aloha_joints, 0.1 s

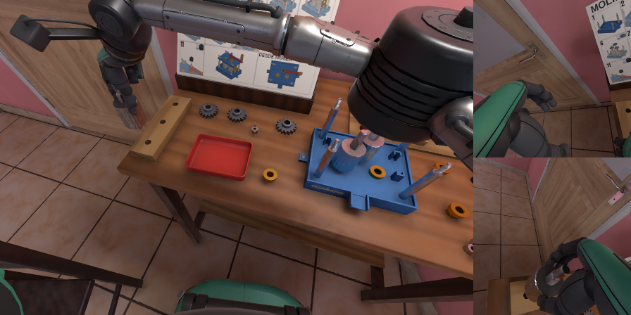R joints 99 -10 -85 69 72 -60 42, 465 282 979, -11 10 -99, 71 70 0, 42, tips 14 19 124, 24 76 125, 6 76 125, -10 42 56, -22 42 51. L joints 117 67 -73 94 76 -95 38, 534 372 1182, -1 -1 -100, -97 -26 1, 58, tips 15 -10 124, 24 -83 125, 7 -83 125, -10 -41 66, -21 -39 59. Torso joints 225. Base. Head 6 46. Camera 142 10 1265, 58 8 -81, 11 -99 -2
[2.042, 1.166, -1.276, 1.642, 1.322, -1.664, 0.666, 0.61, 0.015, -0.010, 0.124, 0.024, -0.083, 0.125, 0.007, -0.083, 0.125, -0.010, -0.041, 0.066, -0.021, -0.039, 0.059, 1.725, -0.183, -1.491, 1.209, 1.261, -1.051, 0.728, 0.43, 0.014, 0.019, 0.124, 0.024, 0.076, 0.125, 0.006, 0.076, 0.125, -0.010, 0.042, 0.056, -0.022, 0.042, 0.051, 0.225, 0.000, 0.000, 0.000, 0.111, 0.804]

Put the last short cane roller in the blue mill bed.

[2.039, 1.169, -1.278, 1.647, 1.321, -1.661, 0.669, 0.61, 0.015, -0.010, 0.124, 0.024, -0.083, 0.125, 0.007, -0.083, 0.125, -0.010, -0.041, 0.065, -0.021, -0.039, 0.059, 1.773, -0.181, -1.492, 1.206, 1.313, -1.057, 0.724, 0.28, 0.017, 0.050, 0.115, 0.022, 0.058, 0.121, 0.006, 0.059, 0.120, -0.011, 0.042, 0.056, -0.021, 0.042, 0.051, 0.227, 0.000, 0.000, 0.000, 0.111, 0.803]
